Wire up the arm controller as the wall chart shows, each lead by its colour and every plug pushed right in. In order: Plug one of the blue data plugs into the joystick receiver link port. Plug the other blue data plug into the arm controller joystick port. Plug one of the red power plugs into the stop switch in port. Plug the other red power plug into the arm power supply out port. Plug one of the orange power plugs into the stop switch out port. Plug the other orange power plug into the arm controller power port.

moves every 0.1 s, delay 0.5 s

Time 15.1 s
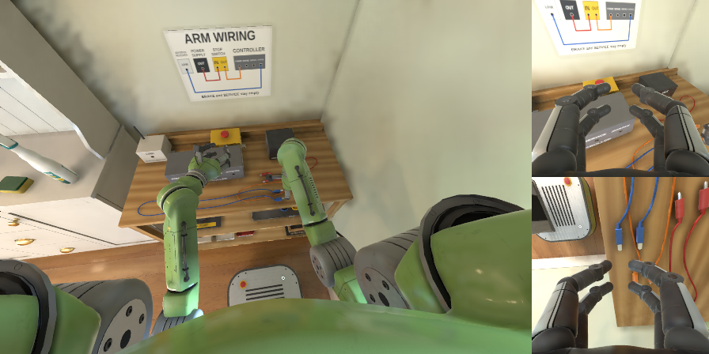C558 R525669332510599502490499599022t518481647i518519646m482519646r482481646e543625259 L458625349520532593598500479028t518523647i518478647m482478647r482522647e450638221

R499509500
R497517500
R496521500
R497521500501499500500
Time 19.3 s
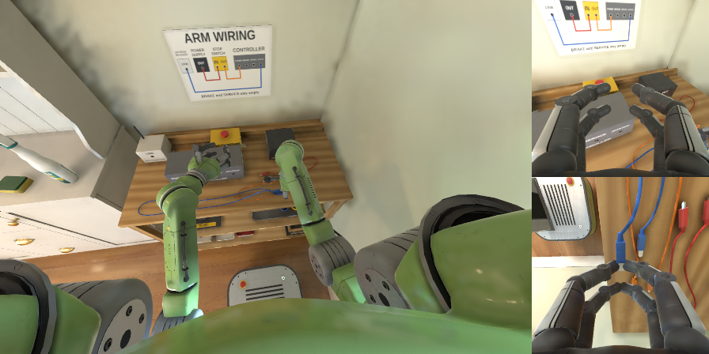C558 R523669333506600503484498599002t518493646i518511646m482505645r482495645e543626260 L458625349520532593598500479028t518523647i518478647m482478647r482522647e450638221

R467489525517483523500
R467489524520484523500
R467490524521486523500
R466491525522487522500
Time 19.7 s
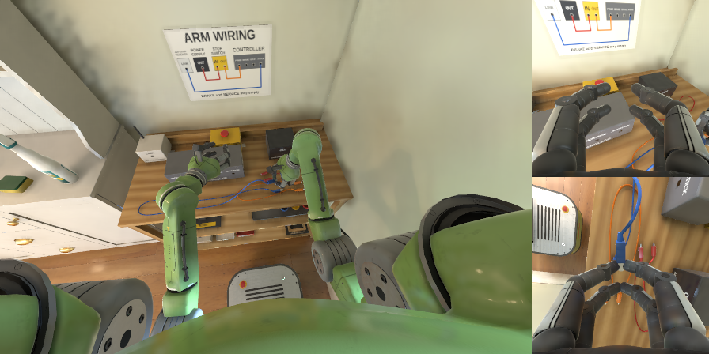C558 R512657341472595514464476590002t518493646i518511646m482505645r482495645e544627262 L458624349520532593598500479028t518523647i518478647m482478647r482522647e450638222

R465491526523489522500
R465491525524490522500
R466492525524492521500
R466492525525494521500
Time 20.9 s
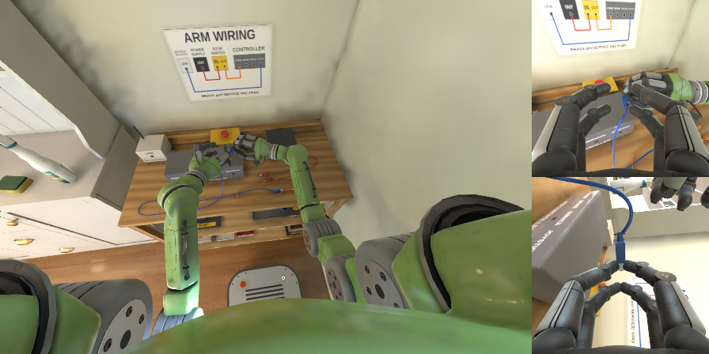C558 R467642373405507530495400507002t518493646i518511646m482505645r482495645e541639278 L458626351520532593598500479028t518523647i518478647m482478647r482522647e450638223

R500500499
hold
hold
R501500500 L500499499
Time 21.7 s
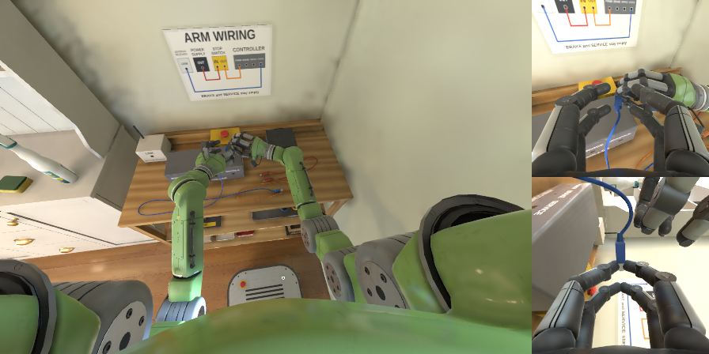C558 R465642375405500531500400500002t518493646i518511646m482505645r482495645e540639280 L460630357520532593598500479028t518523647i518478647m482478647r482522647e449639228

hold
L499506503501500499500
L499513507
L500514508
L501511506
L501508503
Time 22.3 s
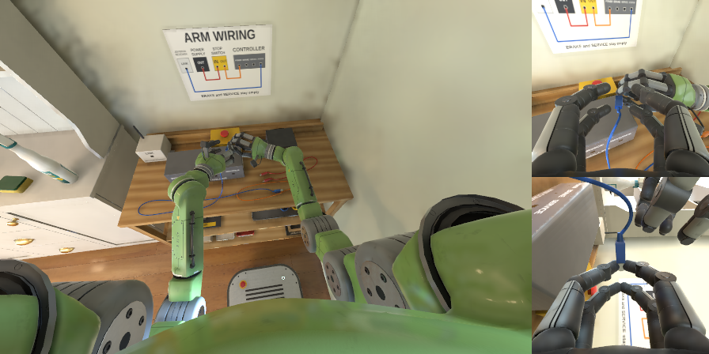C558 R465642375405500531500400500002t518493646i518511646m482505645r482495645e540639280 L460630357520532593598500479028t518523647i518478647m482478647r482522647e449639228

L501505501
hold
hold
hold
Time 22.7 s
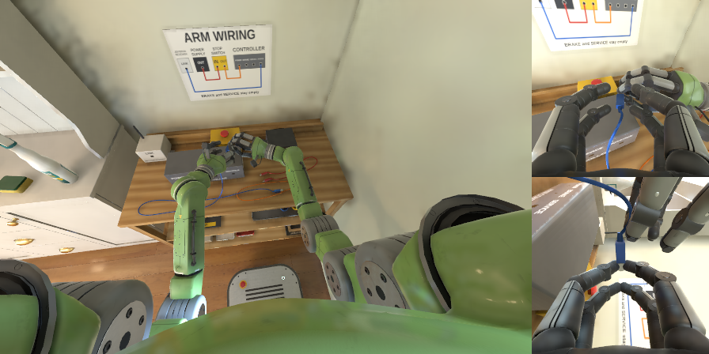C558 R465642375405500531500400500002t518493646i518511646m482505645r482495645e540639280 L459635360520532593598499479028t518523647i518478647m482478647r482522647e449640229

hold
Lm500505501r500495501
hold
hold
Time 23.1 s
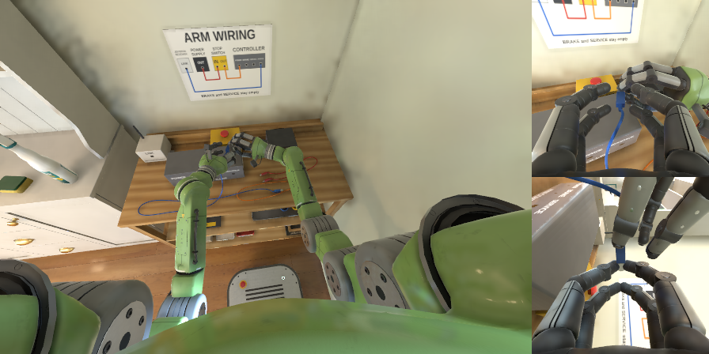C558 R465642375405500531500400500002t518493646i518511646m482505645r482495645e540639280 L460637361520531593598499479028t518523647i518478647m482478647r482522647e449641229

Lm500506500r500494500
Lm500506500r500494500
Lm500507499r500494499
Lm500506499r500494499
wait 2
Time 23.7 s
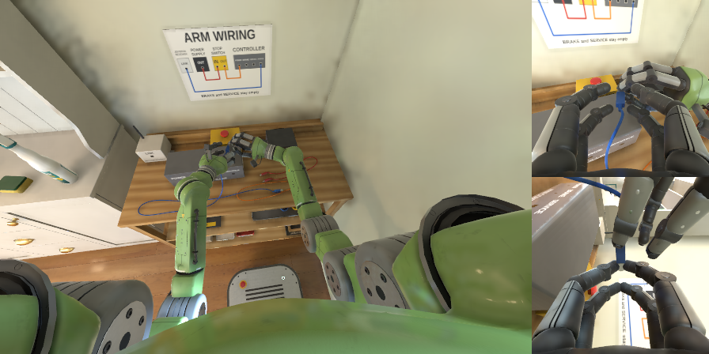C558 R465642375405500531500400500002t518493646i518511646m482505645r482495645e540639280 L460637361520531593598499479028t518523647i518478647m482482648r482518648e449641229

Rt500509496i500487494m500488494r500512494 Lm500504499r500495499
Rt501500500i500499500m500499500r500501500 Lm500506498r500493498
Rt500499500i500501500m500501500r500499500 Lm500508498r500492498
Rt500499500i500501500m500501500r500499500 Lm500509497r500491497
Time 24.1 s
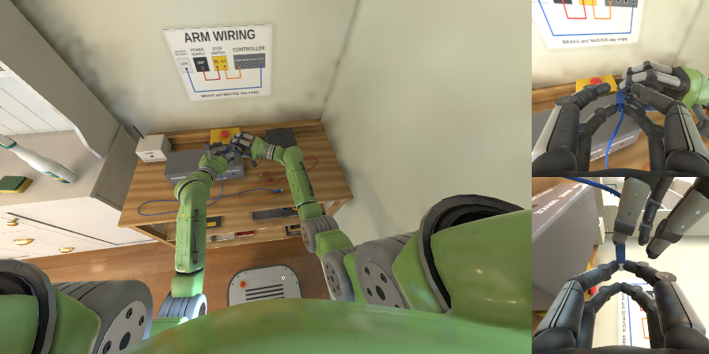C558 R465642375405500531500400500002t518493646i518511646m482505645r482495645e540639280 L460637361520531593598499479028t518523647i518478647m482489647r482511647e449641229

Rt500498499i500502499m500502499r500498499 Lr500491496
Rt500498499i500502499m500502499r500498499 Lm500509496
Rt500491500i500509500m500510500r500490500
Rt500490500i500510500m500512501r500488501
Rt500492501i500507501m500511502r500489502
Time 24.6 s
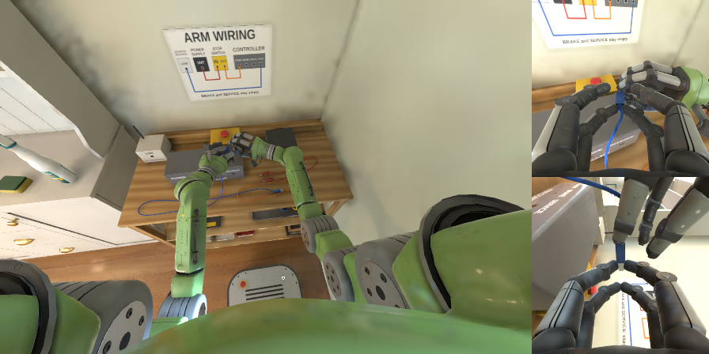C558 R465642375405500531500400500004t519491646i518512646m482506646r482494646e540639280 L460637361520532593598499479028t518522647i518478647m482490647r482509647e449641229

Ri500502500
Ri500500501
Rt500499500m500502500r500498500
R505499499r500499500
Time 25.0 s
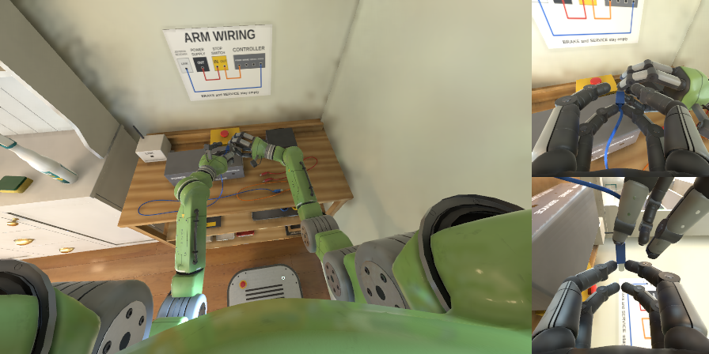C558 R465642375405500531500400500012t519487646i518515646m482510645r482490645e540639280 L460637361520532593598499479028t518522647i518478647m482491647r482509647e449641229

R515499498
R528498498 L492502499500499500500
R541495501 L476505500500497500500
R538491502 L459508500500496500500
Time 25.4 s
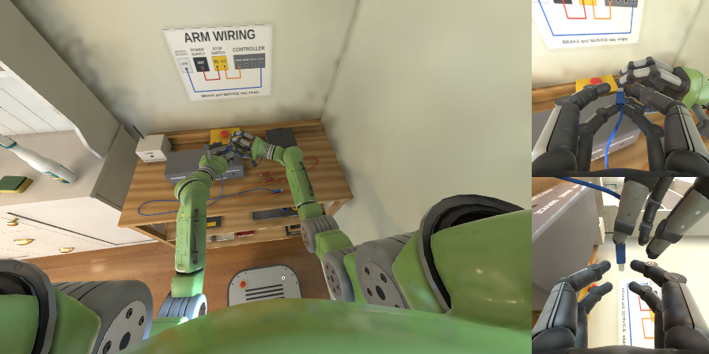C558 R465642375405500531500400500027t519479647i518522646m482520647r482480647e540639280 L460637361520531593598499479028t518522647i518478647m482491647r482509647e449641229

R523491500 L446510501500495500500
R512490498496501500500 L440511501500494500500
R511488497490503499500 L437510501500493500500
R513488497483505498500 L437509500500493500500
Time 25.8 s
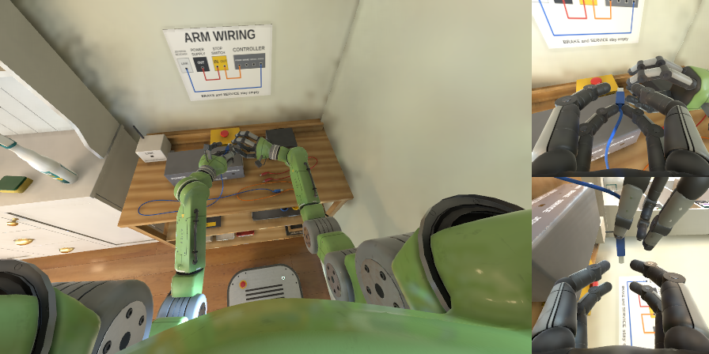C558 R471642375405500531500400500027t519479647i518522647m482522647r482479647e542639278 L458637361520532593598499480028t518523647i518478647m482491647r482509647e449641229

R515491497477508498500 L438508500499493501500
R517493498474511499500 L439508500499493501500
R517495499473512499500 L439508501500493500500
R517496500473513500500 L438509501500493500500
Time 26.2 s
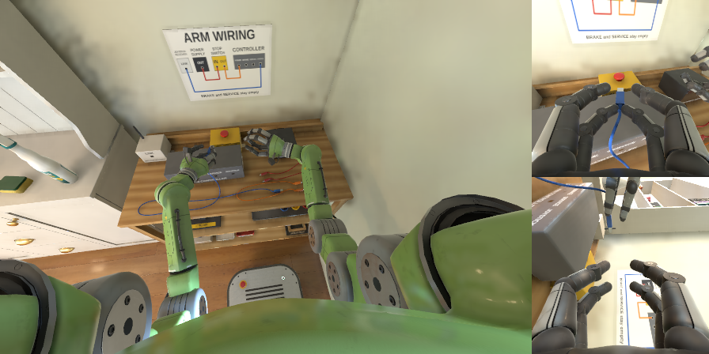C558 R483639375405501532500400502027t519479646i518522647m482522647r482479647e545639278 L437642362514532594599499486028t518523647i518478647m482491647r482509647e449641231

R517497501473515501500 L438510501499493501500
R517497501474517501500 L439513501499493501500
R517497500475517501500 L440516500500493500500
R517497500476518502500 L444522501500493500500
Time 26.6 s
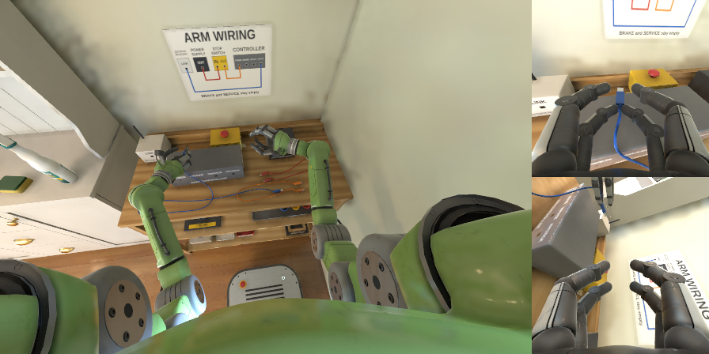C558 R489635375410515540499406533027t519479646i518522647m482522647r482479647e547638273 L410646362505532595600499495028t518523647i518478647m482491647r482509647e446642238

R517497501476520503500 L449531503500493501500
R517498501477521503500 L463534507499494501500
R517498501479521503500 L481531510
R517499501480522504500 L494521510
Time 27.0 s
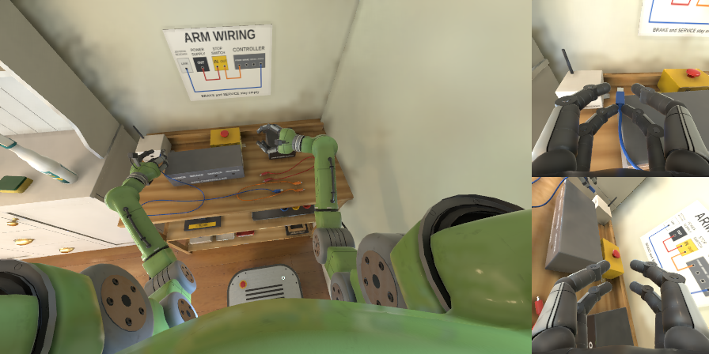C558 R497635375419532550511426566027t519479646i518522647m482522647r482479647e547636270 L383650363496532595600499504028t518523647i518478647m482491647r482509647e436641247

R517499500481523504500 L500511506500499500500
R518498500482524504500 L502504503
R518498501483525504500
R517499501484526504500
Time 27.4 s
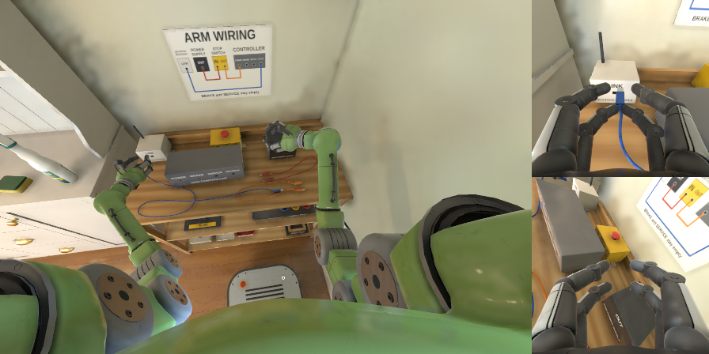C558 R505634376433549556534453581027t519479646i518522647m482522647r482479647e547632269 L362662365488532594599499512028t518522647i518478647m482491647r482509647e426639254

R516499501486527505500
R515499501489524504500
R511498500492519503500
R507498500495512502500 L501499499
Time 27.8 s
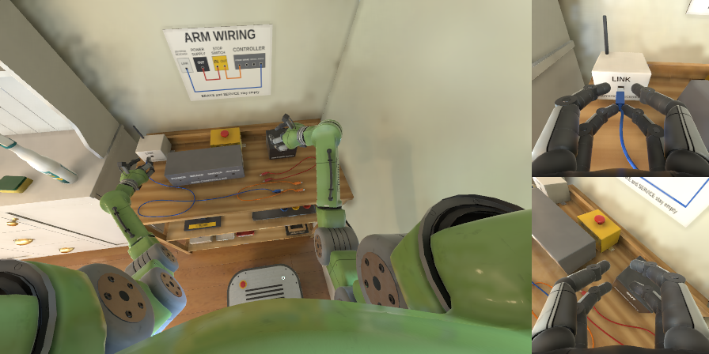C558 R512634377450562560563479575027t519479646i518522647m482522647r482479647e546628269 L360669368487532594599499514028t518523647i518478647m482491647r482509647e423639256

hold
hold
hold
hold
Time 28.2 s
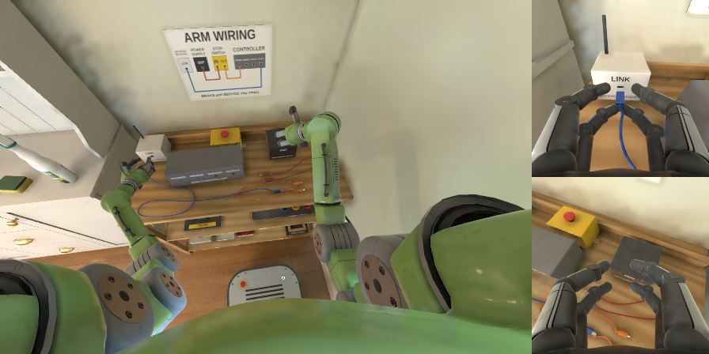C558 R519634378466571562586496552027t519479646i518522647m482522647r482479647e545624270 L360669368487532594599499514028t518523647i518478647m482491647r482509647e424639256

hold
R501499498 L501498499
hold
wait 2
L501501502500500502500
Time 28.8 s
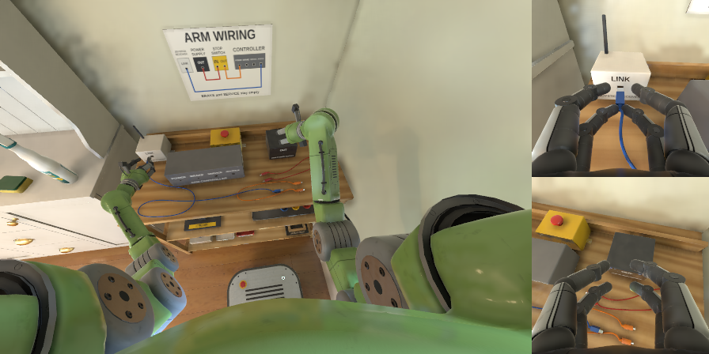C558 R521634378474574561592500539027t519479646i518522647m482522647r482479647e545623271 L360669368487532594599499514028t518523647i518478647m482491647r482509647e424639256

L500504504500500503500
L500505506501500503500
L500505506501501503500
L500503505
L500501503500500501500
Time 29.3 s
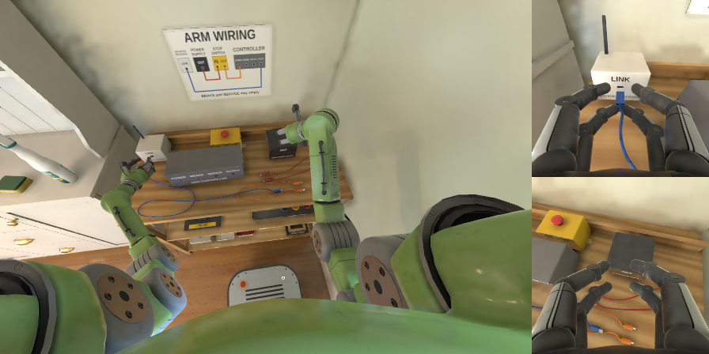C558 R521634378474574561592500539027t519479646i518522647m482522647r482479647e545623271 L360669368487532594599500514028t518522647i518478647m482491647r482509647e424639256

L500500503
L500499503
L500499502
L500499501
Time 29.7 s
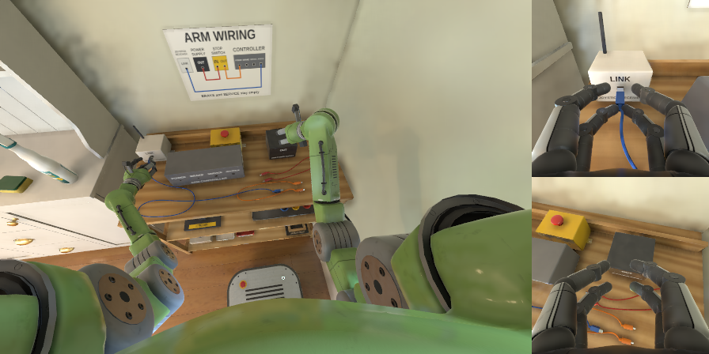C558 R521634378474574561592500539027t519479646i518522647m482522647r482479647e545623271 L359671371486531594599504513028t518522647i518478647m482491647r482509647e423638258

L501498502
L501498502
L501498503m500502499
L501499503m500503498
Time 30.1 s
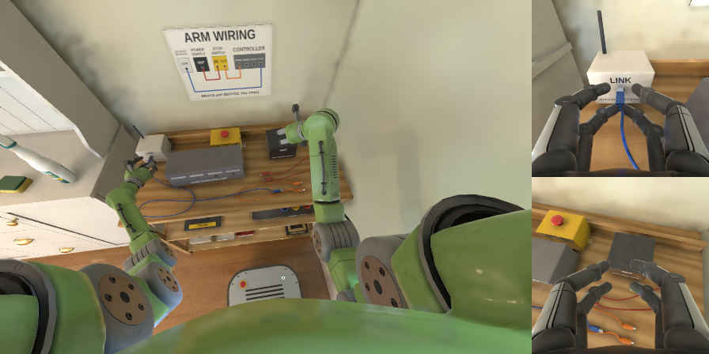C558 R521634378474574561592500539027t519479646i518522647m482522647r482479647e545623271 L359672373486531594599504513028t518523647i518478647m482491647r482509647e422638260

L500499504m500504498r500493497
L499498504m500507497
L499497505m500509497
L500497504
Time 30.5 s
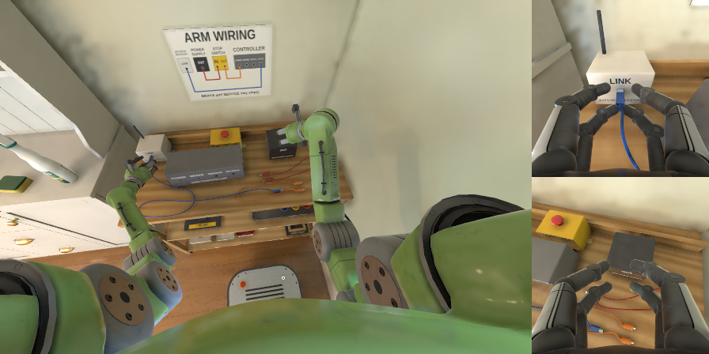C558 R521634378474574562592500539027t519479646i518522647m482522647r482479647e545623271 L359672373486531594599504513028t518522647i518478647m482491647r482509647e421637260

L500496504
L501496505
L501497506
L500498507m500503500
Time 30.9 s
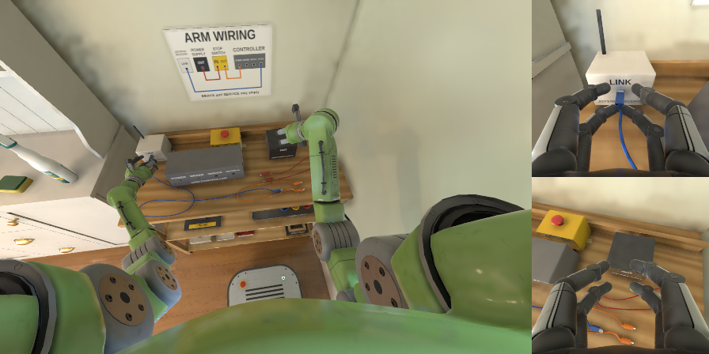C558 R521634378474574561592500539027t519479646i518522647m482522647r482479647e545623271 L359672375486531594599504513028t518522647i518478647m482489647r482508646e421637262

L499498508m500502500
L499496508
L499495509r500496499
L500495507m500504499
